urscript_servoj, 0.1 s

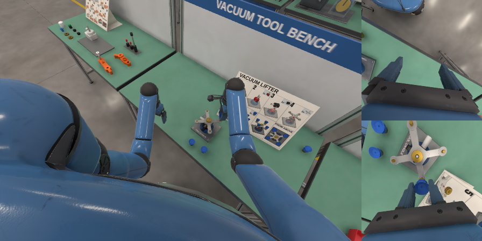R joints -22 37 66 0 -103 87, 603 -4 150, 0 0 -100, 90 43 0, 36. L joints 18 9 104 0 -113 -18, 461 337 120, 0 0 -100, 0 100 0, 94. Torso joints 741. Base. Camera 93 27 851, 47 20 -86, 39 -92 0
servoj([-0.3851, 0.6417, 1.1602, -0.0004, -1.8051, 1.5105]) # right
rq_move(158) # right
servoj([0.3070, 0.1550, 1.8226, -0.0008, -1.9775, -0.3076]) # left
rq_move(0) # left
set_torso([0.741])
set_base([0.000, 0.000, 0.0000])

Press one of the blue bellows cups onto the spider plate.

servoj([-0.3861, 0.6442, 1.1548, -0.0009, -1.8016, 1.5063]) # right
rq_move(184) # right
